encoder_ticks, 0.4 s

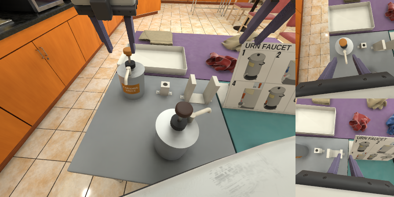R joints 152 74 -117 106 -82 108 57, 406 -444 320, 28 -16 -95, -50 -87 0, 34. L joints 104 4 -70 76 -98 101 50, 516 -50 296, 32 -13 -94, -36 -93 0, 64. Torso joints 311. Base. Head -17 50. Camera 143 -23 476, 61 -19 -77, -30 -96 0
3778,2892,714,3256,1110,3273,2696,34,3228,2093,1256,2913,937,3199,2621,64,311,0,0,2048,1852,2616

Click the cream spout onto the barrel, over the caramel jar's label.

3778,2892,714,3255,1110,3273,2696,34,3233,2090,1258,2906,940,3204,2619,64,311,0,0,2048,1853,2615
